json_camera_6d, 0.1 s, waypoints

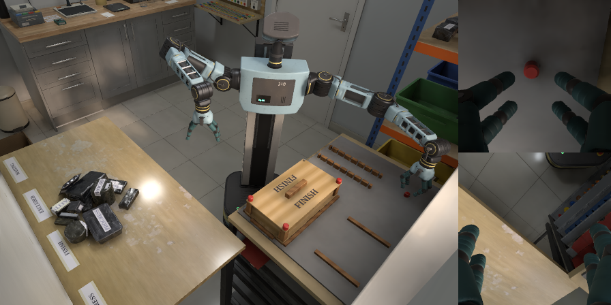R -112 -74 1373, -3 75 66, 100 5 -2, 112, tips 19 -66 131, 19 66 131, -19 66 131, -19 -66 131. L 788 153 1358, -8 78 62, 59 54 -60, 40, tips 19 28 131, 19 -28 131, -19 -28 131, -19 28 131. Base. Camera 1850, 3 -76 -65
{"right": {"position": [-0.112, -0.074, 1.373], "rotation": [0.050, -0.654, 0.755, 0.998, 0.054, -0.019], "gripper": 0.112, "thumb": [0.019, -0.066, 0.131], "index": [0.019, 0.066, 0.131], "middle": [-0.019, 0.066, 0.131], "ring": [-0.019, -0.066, 0.131]}, "left": {"position": [0.788, 0.153, 1.358], "rotation": [0.802, -0.318, 0.506, 0.592, 0.540, -0.598], "gripper": 0.040, "thumb": [0.019, 0.028, 0.131], "index": [0.019, -0.028, 0.131], "middle": [-0.019, -0.028, 0.131], "ring": [-0.019, 0.028, 0.131]}, "base": [0.000, 0.000, 0.000]}

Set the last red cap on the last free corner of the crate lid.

{"right": {"position": [-0.113, -0.074, 1.373], "rotation": [0.050, -0.654, 0.755, 0.998, 0.054, -0.019], "gripper": 0.112, "thumb": [0.019, -0.066, 0.131], "index": [0.019, 0.066, 0.131], "middle": [-0.019, 0.066, 0.131], "ring": [-0.019, -0.066, 0.131]}, "left": {"position": [0.786, 0.156, 1.358], "rotation": [0.740, -0.216, 0.637, 0.640, 0.517, -0.569], "gripper": 0.040, "thumb": [0.019, 0.028, 0.131], "index": [0.019, -0.028, 0.131], "middle": [-0.019, -0.028, 0.131], "ring": [-0.019, 0.028, 0.131]}, "base": [0.000, 0.000, 0.001]}
